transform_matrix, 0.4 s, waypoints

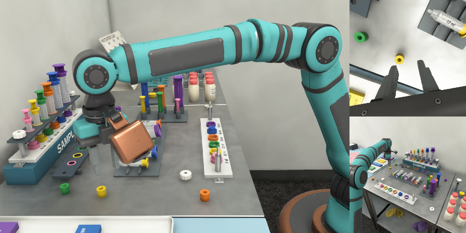R 901 1 74, 1 -2 -100, -97 -26 0, 36. Camera 941 641 430, -29 -88 -36, -94 33 -4
matrix: 0.261 -0.965 0.006 0.901 -0.965 -0.261 -0.018 0.001 0.019 -0.001 -1.000 0.074; gripper: 0.036

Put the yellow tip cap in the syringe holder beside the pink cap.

matrix: 0.262 -0.965 0.008 0.921 -0.965 -0.262 -0.009 0.003 0.010 -0.005 -1.000 0.070
